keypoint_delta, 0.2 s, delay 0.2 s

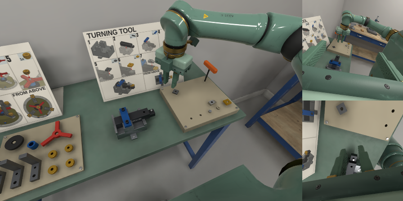R 70 355 388, 0 100 -1, 76 -1 -65, 25. L -334 132 154, 91 7 41, 41 -12 -90, 110. Base. Head -21 50. Camera 487, 0 76 64, 100 0 0

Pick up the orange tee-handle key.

R557501543489500492512500512 L500500500 B500500500
